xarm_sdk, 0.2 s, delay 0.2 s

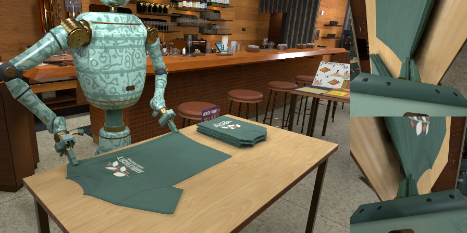R 212 -392 28, 76 -9 -64, 64 -7 77, 4. L 283 213 31, 76 -8 -65, -65 8 -76, 3. Base. Camera 1234 -978 597, -60 74 -30, 77 63 3
right.set_servo_cartesian([212.0, -392.3, 28.2, 129.8, 0.5, 83.3])
right.set_gripper_position(29)
left.set_servo_cartesian([282.8, 213.3, 30.8, -130.6, 0.3, -96.4])
left.set_gripper_position(25)
base.move(0.0, 0.0, 0.0)

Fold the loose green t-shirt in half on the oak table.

right.set_servo_cartesian([217.2, -393.1, 35.0, 129.8, 0.5, 83.3])
right.set_gripper_position(0)
left.set_servo_cartesian([289.3, 213.3, 37.3, -130.5, 0.3, -96.4])
left.set_gripper_position(0)
